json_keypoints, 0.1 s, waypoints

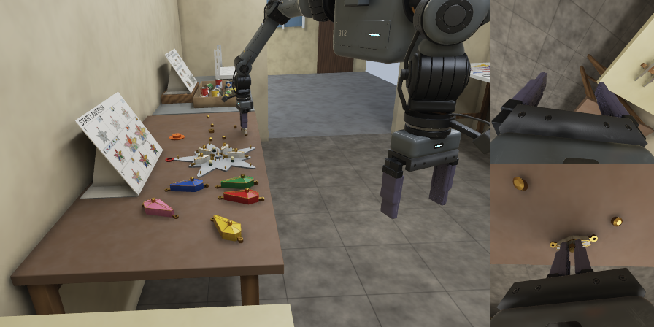R 159 -726 41, 1 0 -100, -14 -99 0, 15. L 300 450 244, 0 0 -100, 100 0 0, 94. Base. Camera 742 837 545, -32 -86 -39, -93 36 -4
{"right": {"points": [158.1, -725.7, 161.3, 161.2, -708.5, 41.4, 156.3, -742.7, 41.3]}, "left": {"points": [299.8, 450.0, 364.2, 357.2, 450.1, 244.4, 243.2, 450.1, 244.0]}, "base": [0.0, 0.0, 0.000]}

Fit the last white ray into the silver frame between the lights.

{"right": {"points": [158.6, -725.3, 161.0, 159.6, -715.7, 41.0, 156.8, -735.5, 41.0]}, "left": {"points": [300.1, 450.9, 364.0, 357.6, 450.6, 244.2, 243.6, 450.2, 243.8]}, "base": [0.3, -0.2, 0.000]}
